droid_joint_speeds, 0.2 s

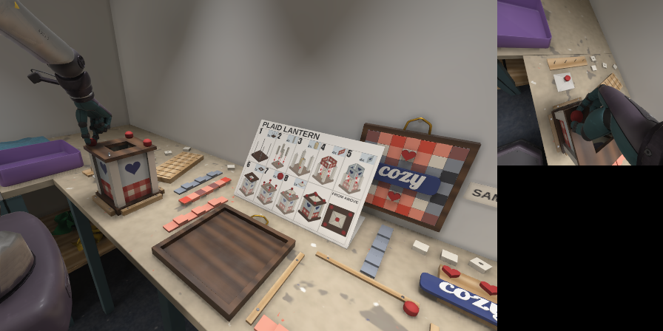R joints -71 26 -18 93 6 41 7, 330 442 213, -19 -18 -96, 67 69 -27, 10, tips 15 29 124, 16 64 125, 7 45 63, -10 43 56, -22 42 51. Torso joints 675. Base. Camera 152 -400 466, 67 62 -41, 69 -72 4

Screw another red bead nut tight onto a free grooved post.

[-0.77, 0.30, -0.84, -0.20, -0.23, 0.60, 2.33, 1.00, 0.000, 0.000, 0.000, 0.000, 0.000, 0.000, 0.000, 0.000, 0.000, 0.000, 0.000, 0.000, 0.000, 0.000, 0.000, 0.000, 0.000, 0.000, 0.00]
